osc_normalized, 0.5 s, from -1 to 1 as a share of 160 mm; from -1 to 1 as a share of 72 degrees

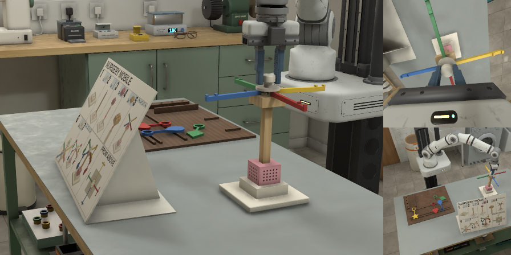R 565 462 1073, 0 0 -100, -96 27 0, 29. Base. Camera 1359 1547 1338, -47 -84 -27, -87 49 1

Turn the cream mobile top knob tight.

[0.002, -0.001, -0.004, 0.004, 0.000, -0.184, 0.55, 0.000, 0.000, 0.000]
